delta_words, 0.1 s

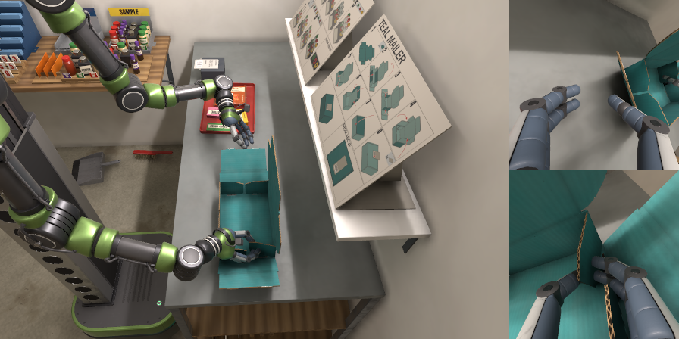R 21 954 473, 79 60 13, -3 26 -96, 0, tips 0 -10 145, 12 4 145, -12 5 144. L -12 905 883, 52 69 -51, -28 -42 -86, 40, tips 0 29 145, 12 -28 147, -12 -28 147. Base. Camera 1806, 2 77 64, 100 -2 0

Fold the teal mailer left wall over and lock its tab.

R left 2 down 10 away 1 tipaway 1 tipright 1t500528483i500482490m500481491 L right 3 down 10 near 3 tipnear 2 tipleft 2 open 1t500500501i500500500m500500500 B500500500
